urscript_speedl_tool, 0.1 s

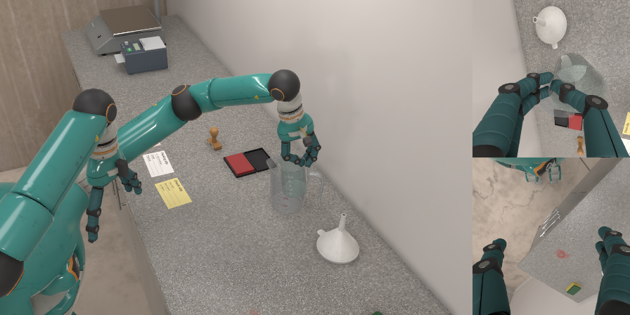R -239 678 714, 0 100 0, 36 0 93, 126, tips 0 -75 146, 12 74 147, -12 74 147. L 179 756 981, 29 96 7, -92 30 -27, 0, tips 0 8 144, 12 -5 145, -12 -5 146. Camera 1914, 1 61 79, 100 -1 0

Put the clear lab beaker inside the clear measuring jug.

speedl(in_tool([0.000, 0.000, 0.000, 0.00, 0.00, 0.00]), a=5) # right
rq_move(0) # right
set_thumb([0.000, 0.000, 0.000]) # right
set_index([0.000, 0.000, 0.000]) # right
set_middle([0.000, 0.000, 0.000]) # right
speedl(in_tool([-0.224, -0.074, -0.031, 0.00, 0.00, 0.00]), a=5) # left
rq_move(254) # left
set_thumb([0.000, 0.000, 0.000]) # left
set_index([0.000, 0.000, 0.000]) # left
set_middle([0.000, 0.000, 0.000]) # left
